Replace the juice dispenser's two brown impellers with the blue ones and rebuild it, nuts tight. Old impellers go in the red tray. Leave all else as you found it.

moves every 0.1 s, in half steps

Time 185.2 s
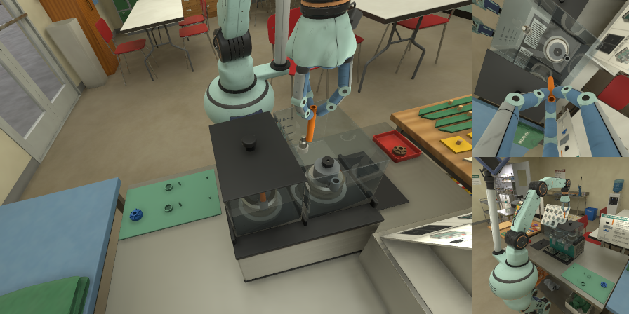C545 R526565335499600501525501403007t500490646i512506646m491506646e501506417

R581578474498504498500
R556586483500504498500
R531576490
R509554496i490495495m509494495
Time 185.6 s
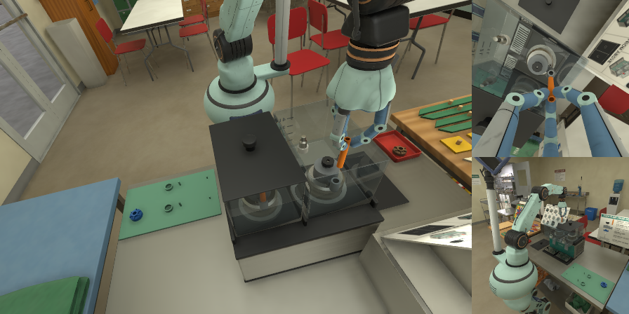C545 R540582331499600501522501403007t500490646i512506646m491506646e508513411

R500530500
hold
hold
hold
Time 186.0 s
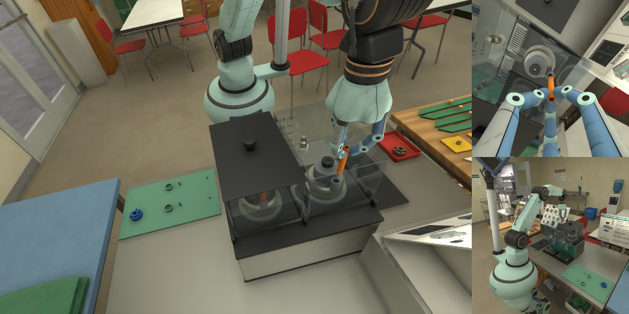C545 R540586331500600501522501403007t500490646i512506646m490506646e508513411

R496512499
R493524497
R495526497
R500522500
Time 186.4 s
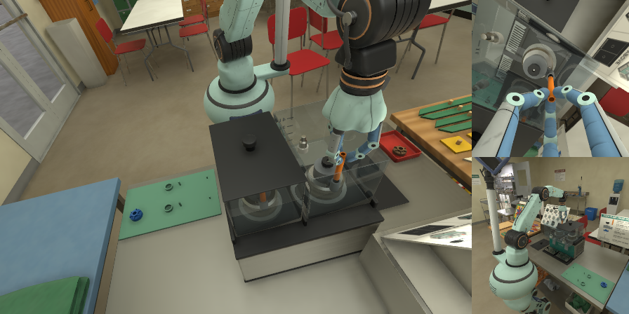C545 R539590330500600501522501403007t500490646i512507646m490506646e507514411

R502512500
hold
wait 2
R498500502
R498502502
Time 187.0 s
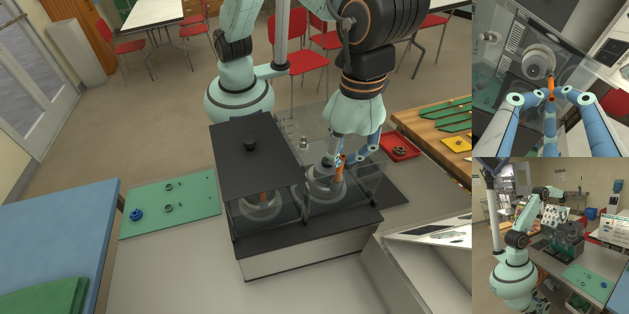C545 R539591331500600500522501403007t500490646i512506646m490506646e507514411

R500506502
R500510500
R500510500
R500510500
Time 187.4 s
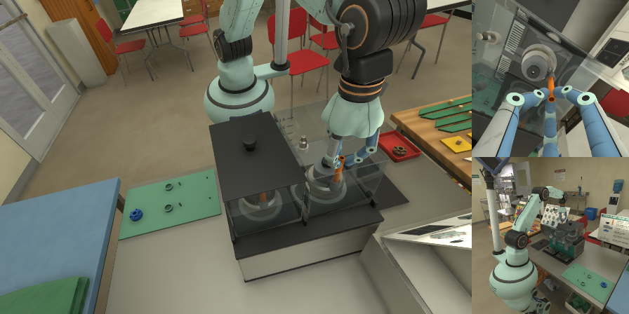C545 R539593331500600501522501403007t500490646i512506646m490506646e507514410

R500510500
R500510500
R500512500
R500512500
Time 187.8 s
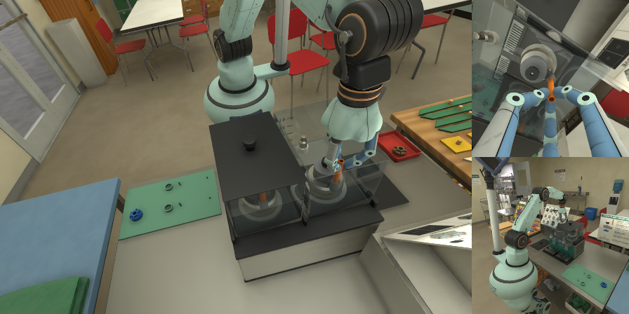C545 R539595331500600501522501403007t500490646i512506646m490506646e508515410

R500510500
R500510500
R500510500
R500510500
